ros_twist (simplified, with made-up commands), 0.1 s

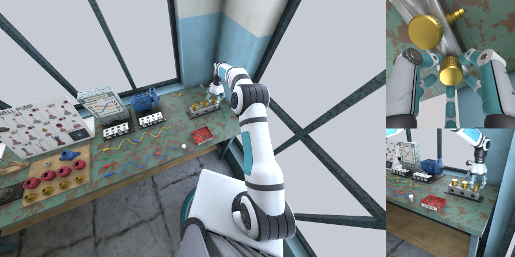R 715 274 96, 0 0 -100, 77 -64 0, 54, tips 0 -35 146, 34 -11 146, 20 28 146, -21 28 147, -33 -11 146. Base. Head 18 58. Camera 9 210 811, 50 16 -85, 31 -95 0

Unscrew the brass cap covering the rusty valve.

twist: {linear: {x: -0.009, y: 0.003, z: -0.003}, angular: {x: 0.03, y: -0.01, z: -1.97}}
gripper: {position: 0.054}
thumb: {thumb_x: 0.000, thumb_y: 0.000, thumb_z: 0.000}
index: {index_x: 0.000, index_y: 0.000, index_z: 0.000}
middle: {middle_x: 0.000, middle_y: 0.000, middle_z: 0.000}
ring: {ring_x: 0.000, ring_y: 0.000, ring_z: 0.000}
little: {little_x: 0.000, little_y: 0.000, little_z: 0.000}
cmd_vel: {linear: {x: 0.000, y: 0.000}, angular: {z: 0.00}}
head: {pan: 0.00, tilt: 0.00}
